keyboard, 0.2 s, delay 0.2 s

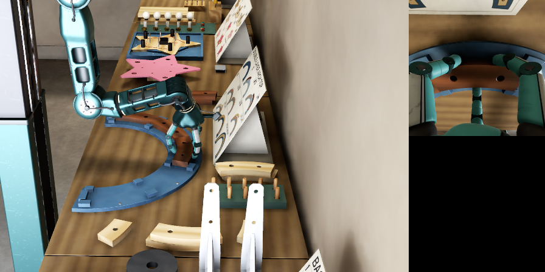R -36 909 1700, 0 100 0, -50 0 -86, 64, tips 0 -39 152, 34 19 152, -37 21 152. Base. Camera 1788, 1 45 89, 100 -2 0

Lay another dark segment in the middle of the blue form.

> r4 z11 thumb 0 -5 0 index 4 3 0 middle -4 1 0
